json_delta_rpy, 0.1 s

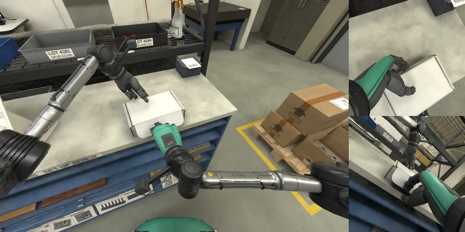R 398 60 231, 53 23 -82, 75 33 58, 15, tips 15 32 125, 24 61 126, 6 62 126, -10 40 66, -21 39 60. L 563 120 272, -39 -61 -69, -78 -19 60, 59, tips 15 -9 124, 24 -84 126, 6 -82 125, -10 -40 66, -21 -40 60. Base. Head 0 42. Camera 125 0 643, 67 0 -74, 0 -100 0

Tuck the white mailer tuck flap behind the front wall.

{"right": {"position": {"x": 4.1, "y": 1.3, "z": 2.4}, "grip": 0.16}, "left": {"position": {"x": 0.1, "y": 0.7, "z": 1.5}, "rotation": {"roll": 0.1, "pitch": 0.7, "yaw": 0.0}, "grip": 0.60, "middle": {"middle_x": 0.2, "middle_y": -1.0, "middle_z": -0.3}}}
